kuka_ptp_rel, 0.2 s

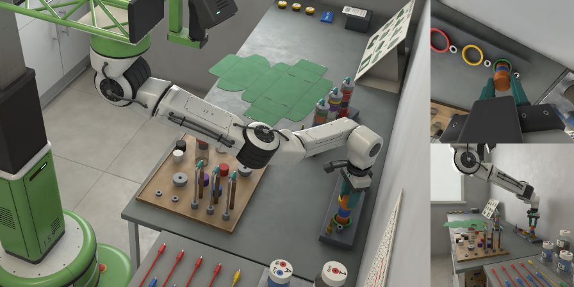R joints -2 70 -89 56 73 -80 23, 930 271 932, 0 0 -100, 59 -81 0, 35. Torso joints 549. Base. Camera 939 -976 2121, -26 71 -65, 92 38 6

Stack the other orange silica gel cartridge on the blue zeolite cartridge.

PTP_REL {A1 -0.07, A2 -0.01, A3 0.05, A4 -0.17, A5 -0.02, A6 0.15, A7 -0.11}
GRIP(65.5)
